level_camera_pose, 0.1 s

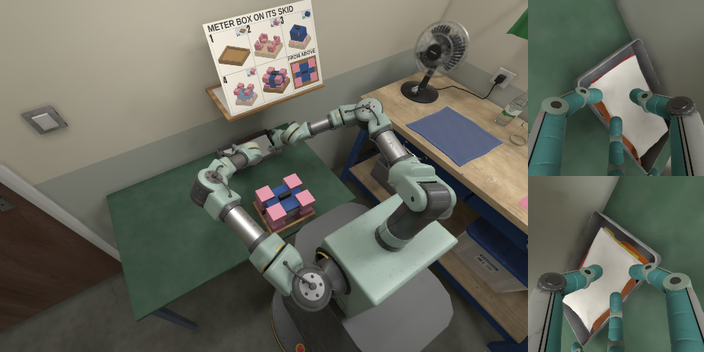R 47 892 855, -33 76 56, 39 64 -66, 39, tips 0 -28 147, 24 14 147, -24 14 147. L -130 892 753, -33 76 56, -39 -65 66, 40, tips 0 28 147, 24 -14 147, -24 -14 146. Base. Camera 993, 0 81 59, 100 0 0
R512723464467576556539564434039t500500500i500500500m500500500 L468723438467576556461435566040t500500500i500500500m500500500 B500500500

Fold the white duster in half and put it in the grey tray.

R518714458469579553540562432050t500493500i506504500m493504500 L470715430468579553460438568050t500507500i506497500m494496500
